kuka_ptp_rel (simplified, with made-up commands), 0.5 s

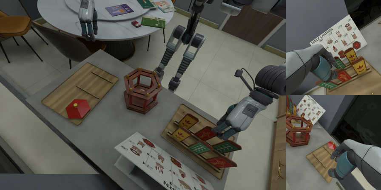R joints 121 87 -106 128 75 -51 21, 565 -359 253, 0 0 -100, 91 41 0, 38, tips 22 29 153, 34 87 155, 9 88 155. L joints 111 85 -102 123 52 -50 52, 618 421 205, 7 -1 -100, -100 1 -7, 22, tips 21 -37 153, 33 -79 155, 9 -79 155. Torso joints 499. Base. Camera 970 216 704, -48 -24 -85, -57 81 9

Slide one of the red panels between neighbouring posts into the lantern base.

R: GRIP(37.8)
L: PTP_REL {A1 -1.26, A2 -0.50, A3 -0.40, A4 -0.47, A5 -1.65, A6 1.06, A7 1.17}
L: GRIP(10.7)
L: SET_thumb({thumb_x -0.3, thumb_y -6.1, thumb_z 0.0})
L: SET_index({index_x 0.0, index_y 6.2, index_z -0.1})
L: SET_middle({middle_x 0.0, middle_y 5.0, middle_z 0.0})
